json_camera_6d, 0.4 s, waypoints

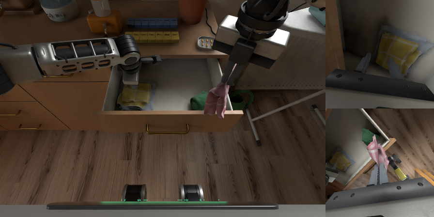R 156 -72 367, 0 54 84, 85 45 -28, 3. L -112 -116 618, -8 19 98, -2 98 -19, 50. Base. Head 0 57. Camera 1196, 0 -54 -84
{"right": {"position": [0.156, -0.072, 0.367], "rotation": [0.528, -0.716, 0.456, 0.849, 0.446, -0.283], "gripper": 0.003}, "left": {"position": [-0.112, -0.116, 0.618], "rotation": [0.997, 0.037, 0.069, -0.023, 0.981, -0.190], "gripper": 0.050}, "base": [0.000, 0.000, 0.000], "head": [-0.001, 0.999]}

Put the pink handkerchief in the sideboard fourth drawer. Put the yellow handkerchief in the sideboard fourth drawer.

{"right": {"position": [0.156, -0.072, 0.367], "rotation": [0.517, -0.719, 0.465, 0.856, 0.434, -0.281], "gripper": 0.004}, "left": {"position": [-0.115, -0.109, 0.568], "rotation": [0.998, 0.023, 0.050, -0.007, 0.955, -0.296], "gripper": 0.057}, "base": [0.000, 0.000, 0.000], "head": [-0.001, 0.998]}
